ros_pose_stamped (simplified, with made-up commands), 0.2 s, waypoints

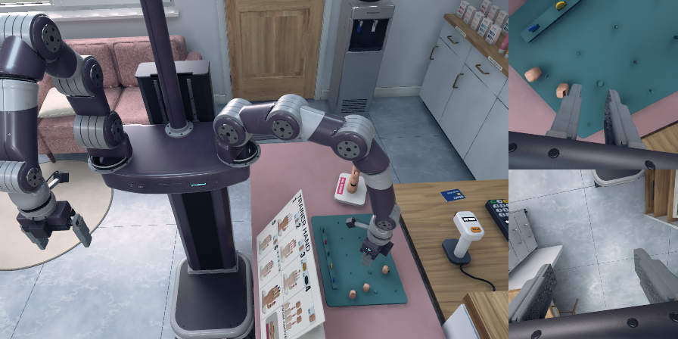R 343 -230 409, 0 0 -100, 0 100 0, 94. L 254 589 103, -1 -1 -100, -71 71 0, 30. Base. Camera 834 220 1105, -71 1 -70, 4 100 -3
right_pose: {position: {x: 0.3428, y: -0.2302, z: 0.4089}, orientation: {x: 0.000, y: -1.000, z: 0.000, w: 0.001}}
right_gripper: {position: 0.0940}
left_pose: {position: {x: 0.2541, y: 0.5887, z: 0.1033}, orientation: {x: 0.382, y: -0.924, z: 0.002, w: 0.006}}
left_gripper: {position: 0.0296}
base: {forward: 0.0000, left: 0.0000, turn_left: 0.000}

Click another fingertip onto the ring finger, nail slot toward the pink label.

right_pose: {position: {x: 0.3430, y: -0.2302, z: 0.4087}, orientation: {x: 0.000, y: -1.000, z: 0.000, w: 0.001}}
left_pose: {position: {x: 0.2965, y: 0.5825, z: 0.0796}, orientation: {x: 0.424, y: -0.906, z: 0.003, w: 0.001}}
